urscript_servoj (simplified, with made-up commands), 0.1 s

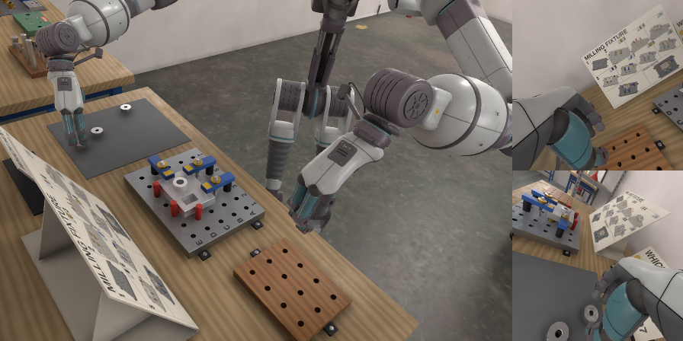R joints -44 44 50 106 89 -58 -47, 279 -689 50, 2 1 -100, 95 31 2, 44, tips 21 26 153, 34 90 155, 9 91 154. L joints 68 25 -61 103 53 -74 22, 666 -85 226, 0 0 -100, -71 71 0, 28, tips 22 -34 153, 34 -82 155, 9 -82 154. Torso joints 564. Camera 1188 -231 755, -76 4 -64, -4 99 12
right: servoj([-0.7690, 0.7766, 0.8790, 1.8426, 1.5513, -1.0198, -0.8123])
right: rq_move(161)
right: set_thumb([0.021, 0.026, 0.153])
right: set_index([0.034, 0.090, 0.155])
right: set_middle([0.009, 0.091, 0.154])
left: servoj([1.1953, 0.4423, -1.0727, 1.8006, 0.9203, -1.2990, 0.3753])
left: rq_move(196)
left: set_thumb([0.022, -0.034, 0.153])
left: set_index([0.034, -0.082, 0.155])
left: set_middle([0.009, -0.082, 0.154])
set_torso([0.564])

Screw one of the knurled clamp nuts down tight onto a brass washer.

right: servoj([-0.7676, 0.7762, 0.8737, 1.8409, 1.5469, -1.0170, -0.8195])
right: rq_move(159)
right: set_thumb([0.021, 0.025, 0.153])
right: set_index([0.034, 0.091, 0.155])
